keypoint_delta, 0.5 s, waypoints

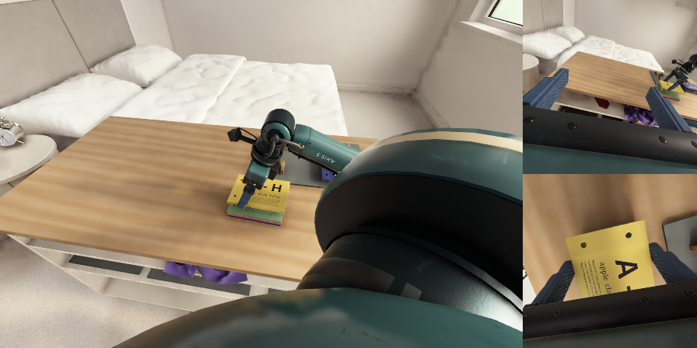R -35 430 393, -33 94 7, 23 0 97, 104. L -517 191 -90, 8 7 99, 100 1 -8, 110. Base. Head -45 44. Camera 502, 0 69 72, 100 0 0

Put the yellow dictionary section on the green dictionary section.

R495516501502500511498500491 L500500500 B500500500 E500500
